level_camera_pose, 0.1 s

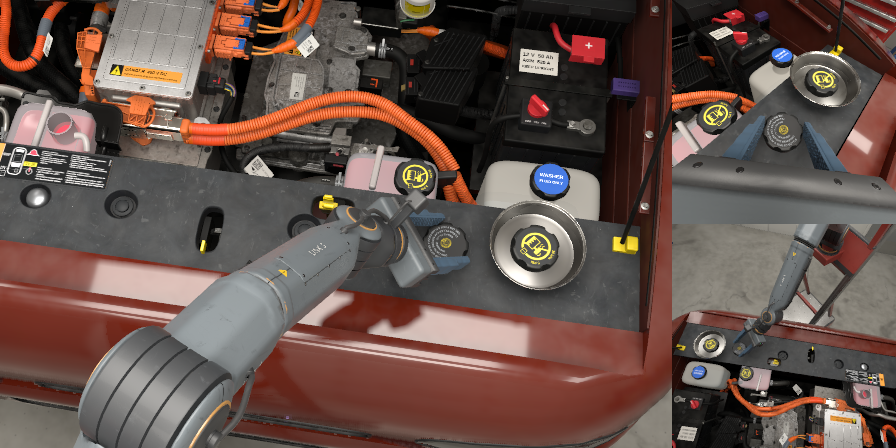R 168 1181 453, 60 74 29, 44 0 -90, 71. Camera 1201, -1 93 38, 100 1 0
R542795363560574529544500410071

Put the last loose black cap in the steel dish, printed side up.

R542791363560574529544500410061
